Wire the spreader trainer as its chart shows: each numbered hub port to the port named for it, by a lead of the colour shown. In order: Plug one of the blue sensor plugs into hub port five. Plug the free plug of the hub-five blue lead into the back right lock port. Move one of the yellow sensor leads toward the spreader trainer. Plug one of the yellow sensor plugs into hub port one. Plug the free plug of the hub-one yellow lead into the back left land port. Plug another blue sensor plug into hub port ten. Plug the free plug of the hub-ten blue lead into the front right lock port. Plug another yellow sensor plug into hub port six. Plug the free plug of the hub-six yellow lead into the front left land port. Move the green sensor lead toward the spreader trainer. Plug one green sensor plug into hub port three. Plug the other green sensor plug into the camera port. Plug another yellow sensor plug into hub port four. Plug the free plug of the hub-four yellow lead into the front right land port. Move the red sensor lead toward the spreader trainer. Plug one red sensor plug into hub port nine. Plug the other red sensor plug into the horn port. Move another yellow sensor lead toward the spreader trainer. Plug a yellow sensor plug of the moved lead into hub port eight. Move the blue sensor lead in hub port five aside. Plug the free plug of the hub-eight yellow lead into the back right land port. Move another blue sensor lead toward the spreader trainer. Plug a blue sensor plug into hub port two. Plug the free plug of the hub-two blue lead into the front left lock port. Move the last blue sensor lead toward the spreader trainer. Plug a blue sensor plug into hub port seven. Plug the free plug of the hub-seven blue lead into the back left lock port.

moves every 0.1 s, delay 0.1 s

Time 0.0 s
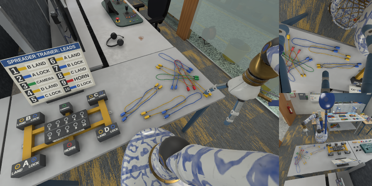C554 R588610317500600500403500477142t500418647i571541647m429541647e550533247

hold
R500497500
R500490500e500491500
R500482500e500482500
R500476500e500478500
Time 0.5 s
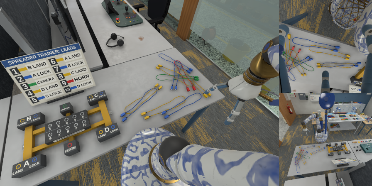C554 R588609317500600500403500477142t500418647i571541647m429541647e550535247

R500476500e500479500
R500477500e500479500
R500481500e500479501
R500489500e500482501
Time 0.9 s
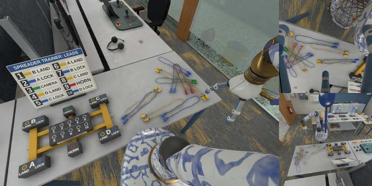C554 R588608317500600500403500477142t500418647i571541647m429541647e550534247

R500496500
hold
hold
hold
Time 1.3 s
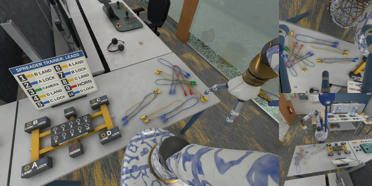C554 R588610317500600500403500477142t500418647i571541647m429541647e550533247

hold
R500496500t500505500i495497500m505497500
R500492500t500511500i491495500m509495500
Rt500511500i490494500m510494500
Rt500509499i491495499m509495499
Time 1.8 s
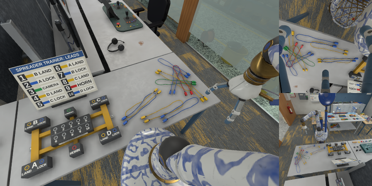C554 R589608317500600500403500477136t500424647i566538647m434538647e550533247

Rt500507500i491495500m509495500
Rt500505500i490495500m510494500
Rt500506500i490494500m510494500
Rt500507500i490494500m510494500
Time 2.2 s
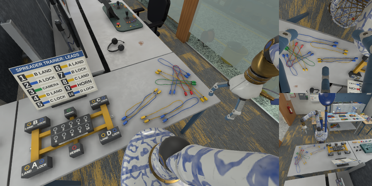C554 R588608317500600500403500477111t500435647i554531647m446531647e550533247

R499499501t500508500i490494500m510494500
R498498502500502500500t500508500i490494500m510494500
R495497505500506500500t500508500i490494500m510494500
R491496510499512500500t500508500i490494500m510494500
